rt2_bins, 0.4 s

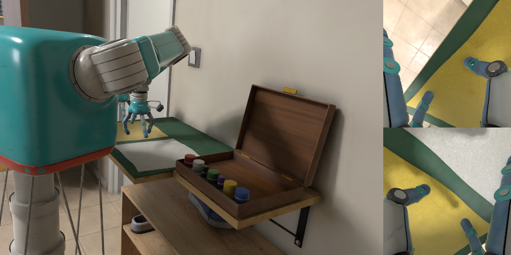R 462 46 32, 0 0 -100, -86 51 0, 68, tips 0 -41 123, 95 0 110, 0 40 123, -95 0 110. L 556 246 31, -2 1 -100, 86 -51 -2, 68, tips 0 41 123, 95 0 110, 0 -40 123, -95 0 109. Base. Camera -451 -780 427, 81 52 -29, 56 -83 8

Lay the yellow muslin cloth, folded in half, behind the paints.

0 128 131 116 128 128 127 118 128 128 128 128 128 128 128 128 128 128 128 128 128 125 117 128 128 128 118 128 128 128 128 128 128 128 128 128 128 128 128 128 128 128
